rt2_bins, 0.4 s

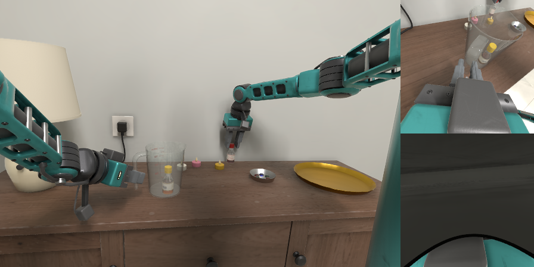R 590 -510 77, 27 -15 -95, -50 -86 -1, 31. L 582 -92 63, 26 -84 -47, -96 -29 0, 18. Camera 93 177 309, 68 -70 -23, -71 -71 5

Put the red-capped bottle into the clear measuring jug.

0 128 128 128 128 127 128 215 128 128 128 128 128 128 218
